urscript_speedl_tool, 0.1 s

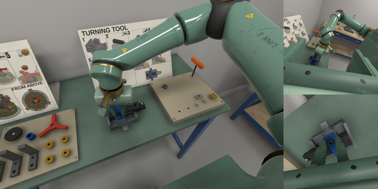R -86 420 267, 1 100 0, -100 1 -7, 22. L -334 132 154, 91 7 41, 41 -12 -90, 110. Base. Head -21 50. Camera 487, 0 76 64, 100 0 0

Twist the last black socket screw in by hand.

speedl(in_tool([0.000, 0.000, 0.000, 0.01, -0.02, -2.01]), a=5) # right
rq_move(205) # right
speedl(in_tool([0.000, 0.000, 0.000, 0.00, 0.00, 0.00]), a=5) # left
rq_move(0) # left
set_base([0.000, 0.000, 0.00])
set_head([0.00, 0.00])
